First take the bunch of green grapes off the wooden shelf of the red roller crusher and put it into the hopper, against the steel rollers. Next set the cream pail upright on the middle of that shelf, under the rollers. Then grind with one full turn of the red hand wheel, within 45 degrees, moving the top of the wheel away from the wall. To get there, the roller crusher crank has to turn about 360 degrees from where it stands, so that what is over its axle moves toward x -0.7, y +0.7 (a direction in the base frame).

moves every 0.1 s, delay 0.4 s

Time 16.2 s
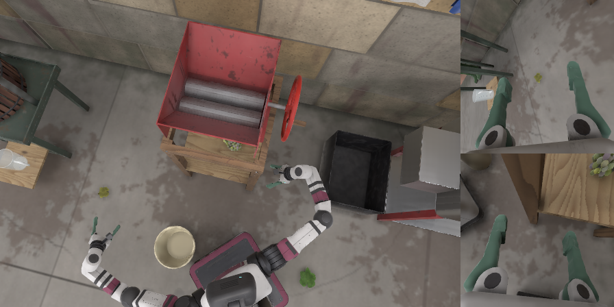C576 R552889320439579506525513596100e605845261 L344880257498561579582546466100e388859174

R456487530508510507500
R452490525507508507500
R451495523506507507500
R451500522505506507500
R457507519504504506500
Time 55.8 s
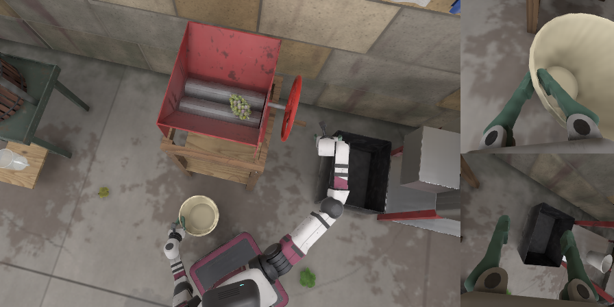C576 R612828353532583545595471487092e598792270 L429935265511564576595471510003e446867179

hold
hold
hold
hold
hold
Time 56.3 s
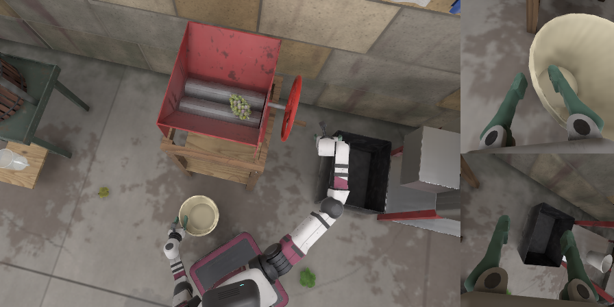C576 R612828353532583545595471487092e598792270 L429935265512563576595470510040e446867179

hold
hold
R498506502501499502500 L500493498
R496515504503498505500 L500483496501500500500
R493525505505496509500 L499475493
R489532505506495512468 L498470490
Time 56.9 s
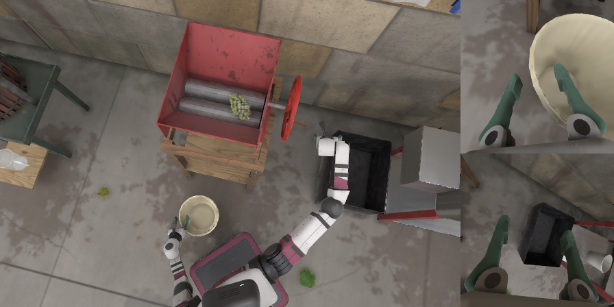C576 R612828353532583545595471487092e598792270 L429935265512563576595470510060e446867179

R487536504507496514500 L498467487
R484539503508496515500 L498466486
R481540500509495515500 L497470492500501501500
R479539498509495515500 L496478501502501503500
R476539495509495515500 L495492508504502503500
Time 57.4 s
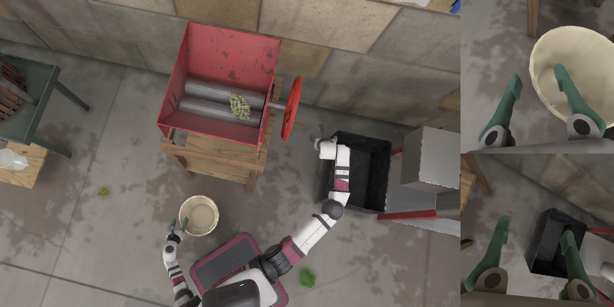C576 R609839355519584551598484490092e601796268 L428925261511563577595470510060e447868170

R474539492510496515500 L495508513504503503500
R475536490510498513500 L497512512
R477531489508499511500 L499506505
R480524490507499509500
R484518492505500507500 L500500500
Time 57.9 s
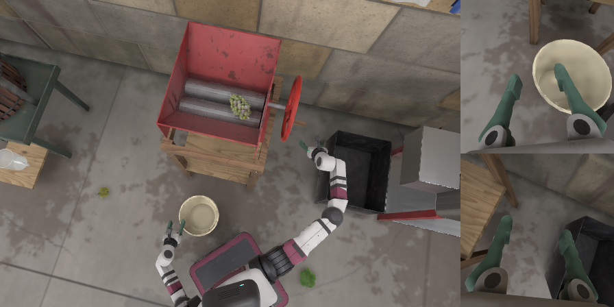C576 R598861355490576564599514499081e604810261 L426912259510562578596473508060e446868163

R490512494503500505500
hold
hold
R499499501
hold
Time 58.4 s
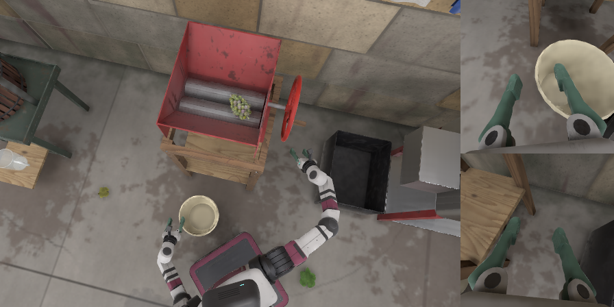C576 R586876349475563574594533504060e604826251 L425915262510560579597475506060e445868167

hold
R498501499500501502500
R494505498501504506500
R489510497502508512500
R485516495502512518500
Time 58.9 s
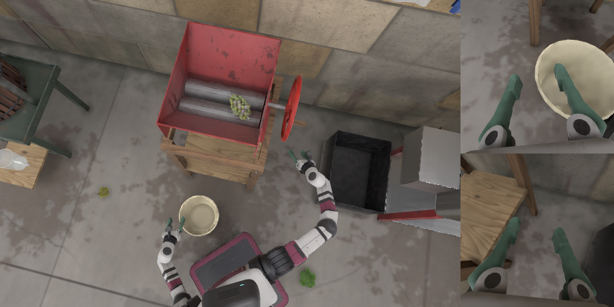C576 R585878349474561575594535504060e604828250 L425915262510560579597475506060e445868167

R483521491502516523500
R483526487501521527500
R485532483498525529500
R486539477495527530500
R485546469491529530500
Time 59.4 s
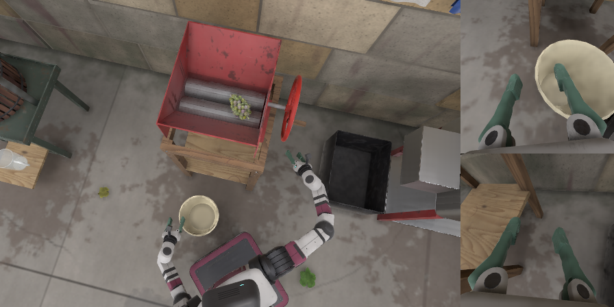C576 R581882347472555579586551494060e601835247 L425915262510560579597475506060e445868167

R482551463487529529500
R478552459485527528500
R475551456483524525500
R472545456483520521500
R471537461485516518500
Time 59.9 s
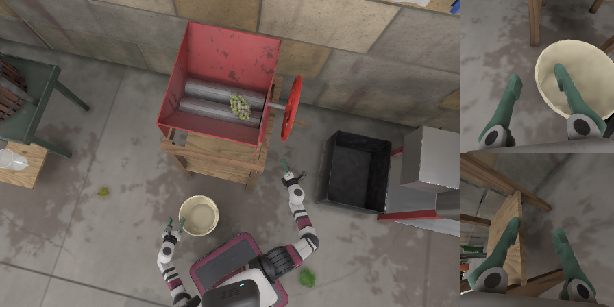C576 R572902336485549586534584458060e588854232 L425915262510560579597475506060e445868167

R476526471488511513500
R484516481491507508500
R492507491496503504500
hold
hold
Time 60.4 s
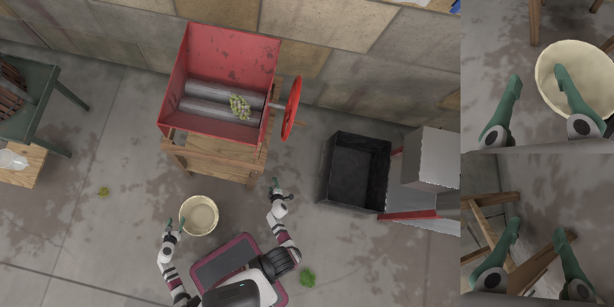C576 R558927312493569572474568432060e571864218 L425915262510560579597475506060e445868167

hold
hold
hold
R500499501
hold
hold
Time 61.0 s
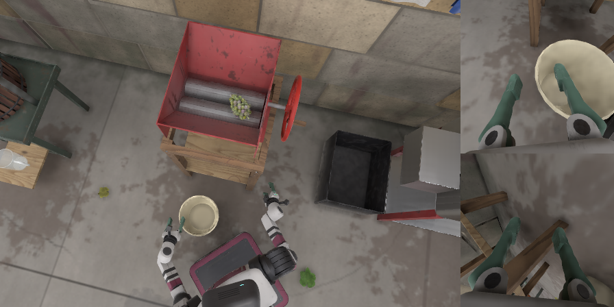C576 R554932307492574567464560429060e567865216 L425915262510560579597475506060e445868167

R499499499499500501500
R491499492497500503500
R482498483495500507500
R473496476494501510500
R466494473492501512500
R461493474490500513500
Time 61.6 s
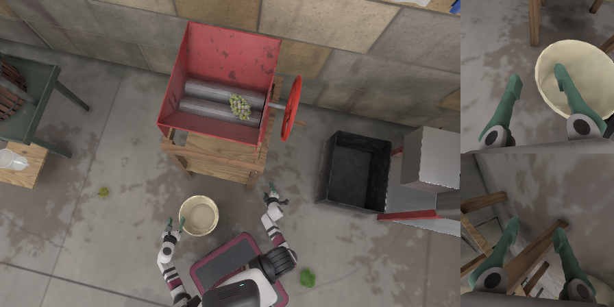C576 R553931307491575566464559428060e567865216 L425915262510560579597475506060e445868167

R458492477490498514500
R455490484490497514500
R453489490490496514500
R452487495490495514500
R451485499490495514500
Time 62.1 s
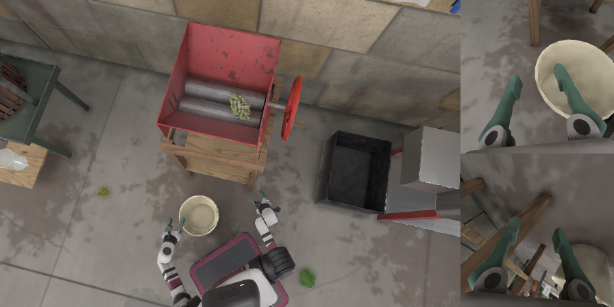C576 R536928293476580554453539421060e562866206 L425915262510560579597475506060e445868167

R451484502490494514500
R451484504490494513500
R451484505490494513500
R452485504490493512500
R452486504490492512500
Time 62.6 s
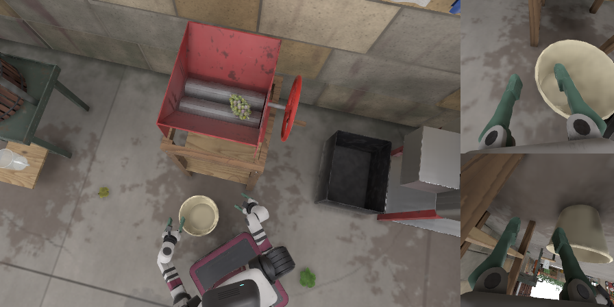C576 R509921288451580536453511413060e552867209 L425915262510560579597475506060e445868167

R452489504490493511500
R455496503491494510500
R460504503492494509500
R471512503494496506500
R482515502497498503500
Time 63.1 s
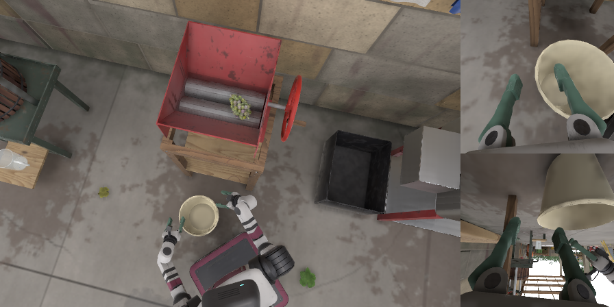C576 R482913290431571514465483408060e543869223 L425915262510560579597475506060e445868167

R492510501499499501500
hold
hold
hold
hold
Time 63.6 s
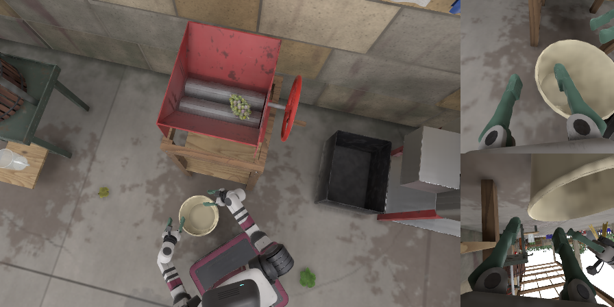C576 R465917291422563500475469408060e534866236 L425915262510560579597475506060e445868167

hold
R500501500
hold
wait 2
R495509500 L492497494
R491518500 L484493487
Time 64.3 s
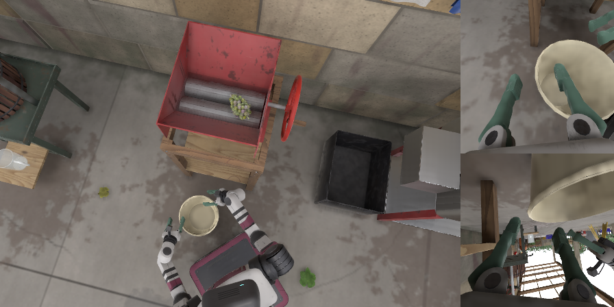C576 R465918291422563500475469408060e534866237 L425915262510560579597475506060e445868167

R492520500 L478491481500501500500
R495519501 L473489478
R498518501 L470488476501500500500
R499517500 L469488475
R499517500 L473489477
R499516500 L477491482
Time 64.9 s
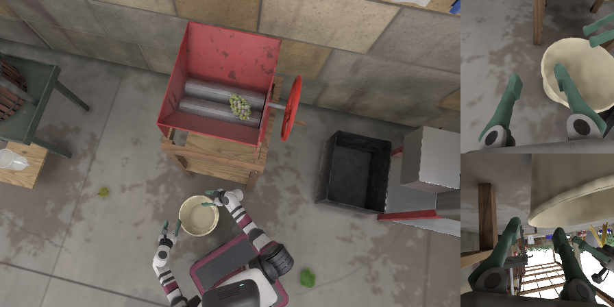C576 R462924291422563500475469408060e531865240 L419912257511560579597475506060e441867162

R499510500 L482494486
R500503500 L487495489
L492497493
hold
hold
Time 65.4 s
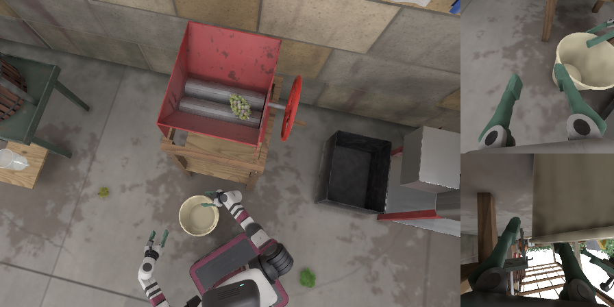C576 R461934291422563500475469408060e527862247 L404906244511560579597475505060e430863151

R500500500500500500460
R500500500500500500460
R500500500500500500460
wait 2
R500500500500500500460
R500500500500500500460
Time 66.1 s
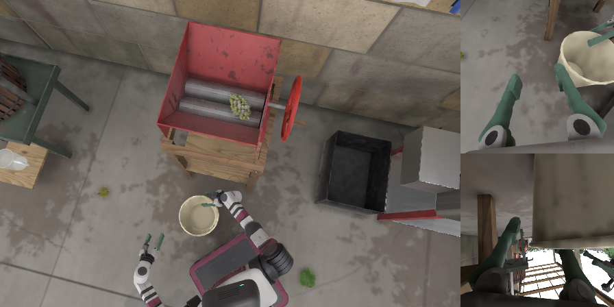C576 R461935291422563500475469408060e527861247 L400905241511560579597475506060e427861149

R500500500500500500460
hold
hold
hold
hold
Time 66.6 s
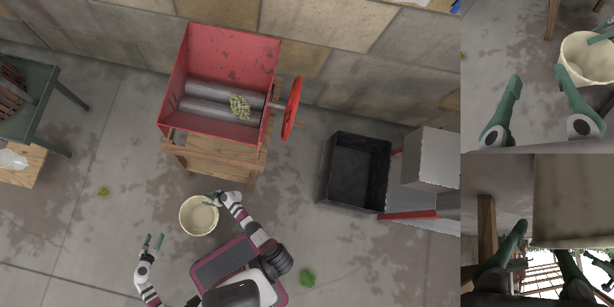C576 R461935291422563500475469408031e527861247 L400905241511560579597475506060e427861149

hold
hold
hold
hold
hold
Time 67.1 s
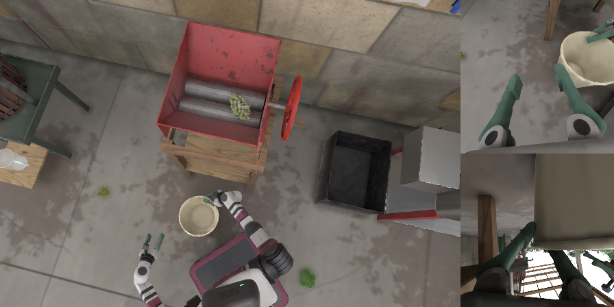C576 R461935291423563500475470408005e527861247 L400905241511560579597475506060e427861149

R500498500
hold
R500498499
hold
hold
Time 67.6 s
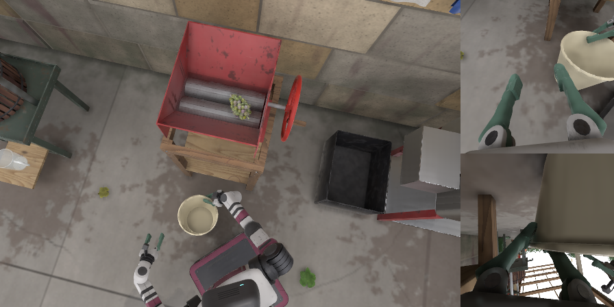C576 R461935291423564501475470408002e527861247 L400905241511560579597475506060e427861149

hold
R500486501
R502472503499502501500
R504464508499505501500
R506459512500508501500
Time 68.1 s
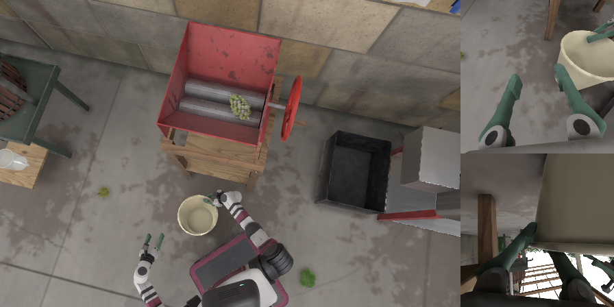C576 R461934291423564501475470408002e527862247 L400905241511560579597475506060e427861149

R508454515500510501500
R510452517500511502500
R510451517500512502500
R511450517500514501500
R512450517499514501500
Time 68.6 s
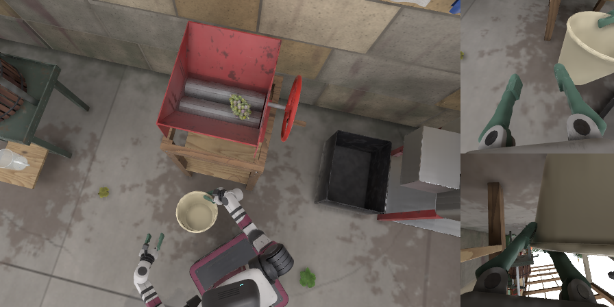C576 R463917295424564507467470411002e531865238 L400905241511560579597475506060e427861149

R514450517499514502500
R515450517500515502500
R516452516501516501500
R517455517500517501500
R518459518500518502500
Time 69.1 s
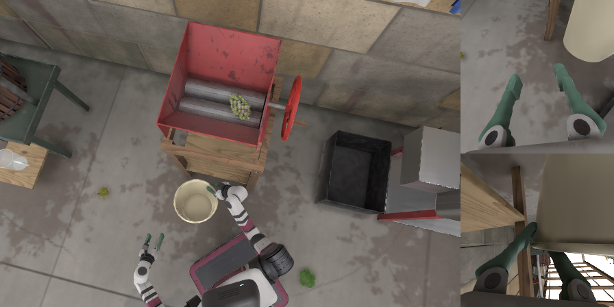C576 R470890304428564526445470422002e533867234 L400905241511560579597475506060e427861149

R518469519500518501500
R518478520500518501500
R518486520501518501500
R519492520501518501500
R517495521500518501500
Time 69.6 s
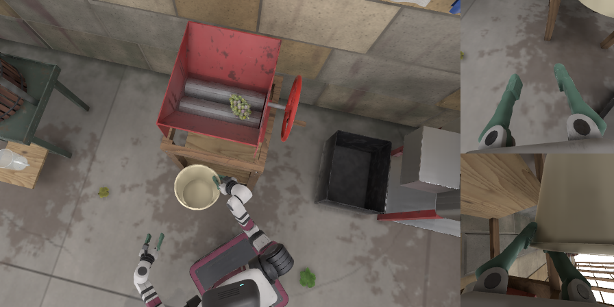C576 R480866314440564548423470444002e531865238 L400905241511560579597475506060e427861149

R516497521500518501500
R515499522500518501500
R513500524500518501500
R512502526500517501500
R513503528500517501500
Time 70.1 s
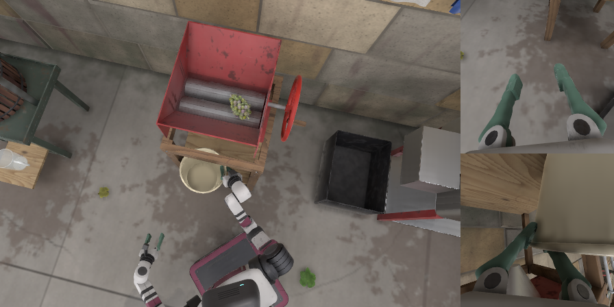C576 R490861325461563567408470474002e529863243 L400905241511560579597475506060e427861149

R517503531500518501500
R521503534500517501500
R524504536501515501500
R525503534501513501500
R522501529501511501500
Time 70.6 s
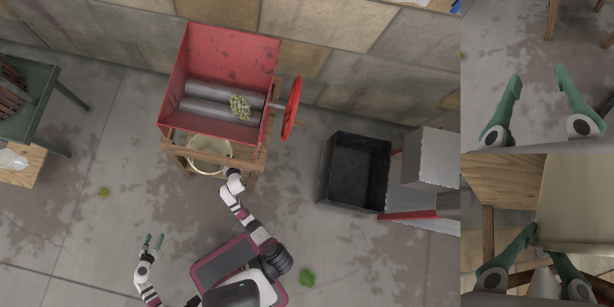C576 R498863340487564576405471508002e527860251 L400905241511560579597475506060e427861149

R518499523501508501500
R514499517501506501500
R511501513500504501500
R507505508500502501500
R502508503501501501500
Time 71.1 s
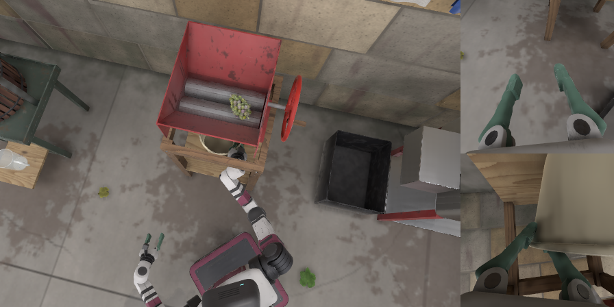C576 R510865358508563577410471533002e530853264 L400905241511560579597475506060e427861149

R500510499
R498510498501499501500
R498505498
R499501499
hold
